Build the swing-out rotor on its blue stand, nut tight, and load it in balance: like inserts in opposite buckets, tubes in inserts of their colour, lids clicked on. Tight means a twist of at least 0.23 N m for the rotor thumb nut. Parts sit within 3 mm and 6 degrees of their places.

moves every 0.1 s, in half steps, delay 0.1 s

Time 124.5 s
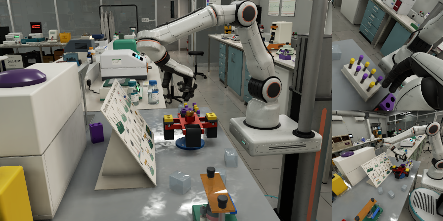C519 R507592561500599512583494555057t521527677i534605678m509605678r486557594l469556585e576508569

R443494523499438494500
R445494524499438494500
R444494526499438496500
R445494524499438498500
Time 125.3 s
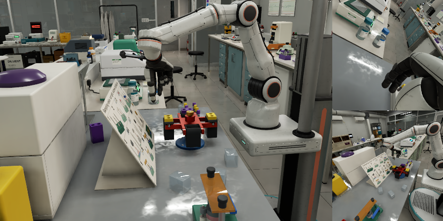C519 R484590570501600508511492599057t521527677i534605678m509605678r486557594l469556585e578508570

R445492524498438500500
R443492523496438499500
R445492524496438499500
R445492522496436501500
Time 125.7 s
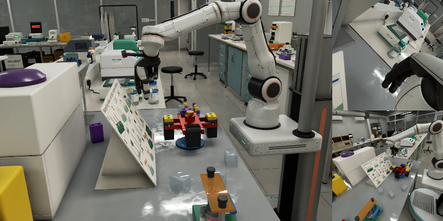C519 R470588576502600506459495591057t521527677i534605678m509605678r486557594l469556585e584505575

R448494518496438501500
R449496516495438503500
R450500513495436503500
R453502507495438503500
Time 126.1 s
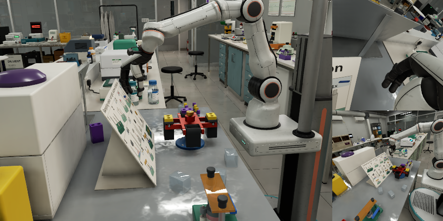C519 R460588578502600504426498567057t521527677i534605678m509605678r486557594l469556585e586504578

R458504504495442503500
R460506503495448503500
R465504502497454505500
R469504501497458505500
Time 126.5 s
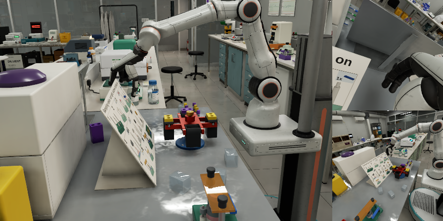C519 R451590579502600503405501531057t521527677i534605678m509605678r486557594l469556585e584504581

R473504502495460503500
R475502502495462503500
R477504501495466503500
R478504499495466503500
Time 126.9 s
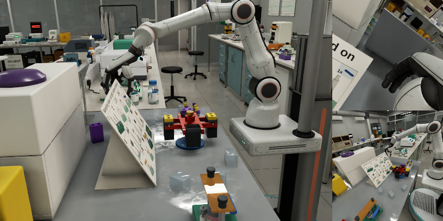C519 R445591578501600502400501502057t521527677i534605678m509605678r486557594l469556585e580506583

R480506497497466505500
R480506497496466507500
R483506496496464507500
R483506496496464507500
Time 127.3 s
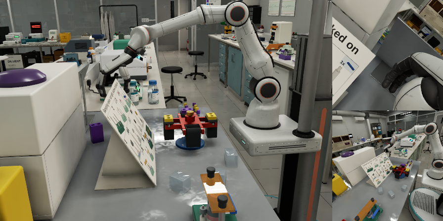C519 R440592577498600500403498476057t521527677i534605678m509605678r486557594l469556585e574508585

R485510492496462509500
R486510490495460511500
R486512490497460512500
R484512490499458512500
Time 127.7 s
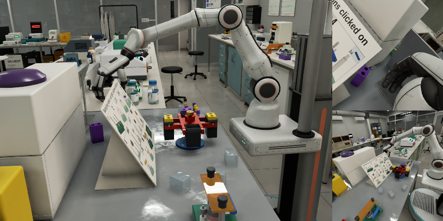C519 R436595575491600498417491446057t521527677i534605678m509605678r486557594l469556585e567512588

R484514488499454514500
R483514486501450515500
R481516485503446515500
R479518485504444517500
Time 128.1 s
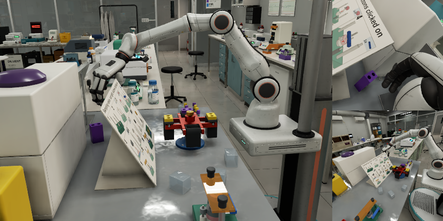C519 R432597572483598496439486422057t521527677i534605678m509605678r486557594l469556585e560516591

R479520485504442517500
R479518483506442518500
R479518483510442519500
R480518481510442519500
